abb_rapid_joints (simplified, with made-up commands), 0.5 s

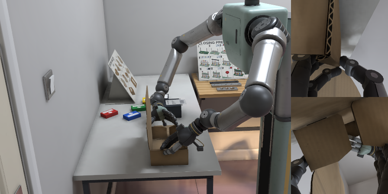R joints 54 48 -108 86 7 41 -26, 453 -58 874, 5 97 -23, -95 11 28, 117, tips 0 -61 143, 23 76 145, 0 73 147, -23 74 146. L joints 53 56 -118 123 39 -52 -30, 468 179 871, 75 -16 -65, 24 97 3, 16, tips 0 7 143, 23 -16 148, 0 -27 147, -23 -2 142. Torso joints 824. Base. Camera 657 1471 1598, -8 -94 -34, -99 11 -6
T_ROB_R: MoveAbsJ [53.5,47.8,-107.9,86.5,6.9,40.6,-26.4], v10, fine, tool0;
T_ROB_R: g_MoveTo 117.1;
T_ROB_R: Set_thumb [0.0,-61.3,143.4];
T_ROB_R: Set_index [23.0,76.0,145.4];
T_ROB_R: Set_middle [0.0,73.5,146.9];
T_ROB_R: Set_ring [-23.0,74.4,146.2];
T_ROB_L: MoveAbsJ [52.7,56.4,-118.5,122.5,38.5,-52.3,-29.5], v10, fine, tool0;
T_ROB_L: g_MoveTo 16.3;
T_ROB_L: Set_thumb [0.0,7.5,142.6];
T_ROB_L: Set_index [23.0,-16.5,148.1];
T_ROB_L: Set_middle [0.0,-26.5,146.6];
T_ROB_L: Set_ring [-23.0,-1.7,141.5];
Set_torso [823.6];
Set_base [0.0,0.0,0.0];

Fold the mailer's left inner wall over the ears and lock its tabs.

T_ROB_R: MoveAbsJ [53.4,48.1,-107.1,86.6,5.8,41.4,-23.5], v10, fine, tool0;
T_ROB_R: g_MoveTo 116.3;
T_ROB_R: Set_thumb [0.0,-59.8,142.4];
T_ROB_R: Set_index [23.0,73.2,146.7];
T_ROB_R: Set_middle [0.0,74.5,147.0];
T_ROB_R: Set_ring [-23.0,74.3,146.3];
T_ROB_L: MoveAbsJ [48.0,52.1,-123.1,119.2,61.3,-46.4,-45.1], v40, fine, tool0;
T_ROB_L: g_MoveTo 0.6;
T_ROB_L: Set_thumb [0.0,1.5,140.8];
T_ROB_L: Set_index [23.0,-9.1,146.2];
T_ROB_L: Set_middle [0.0,-26.6,146.5];
T_ROB_L: Set_ring [-23.0,-7.2,146.2];
Set_torso [822.7];
